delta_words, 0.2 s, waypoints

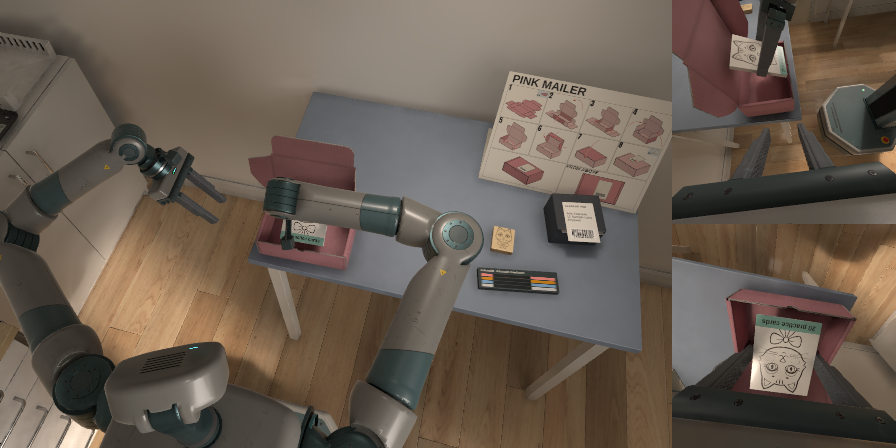R -103 1079 666, 9 91 41, -98 0 22, 109. L -324 1067 680, 55 82 -12, -22 0 -98, 50. Base. Camera 1207, -2 86 51, 100 3 0

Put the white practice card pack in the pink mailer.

R down 50 away 1 tipnear 1 close 19 L right 0 B500500500
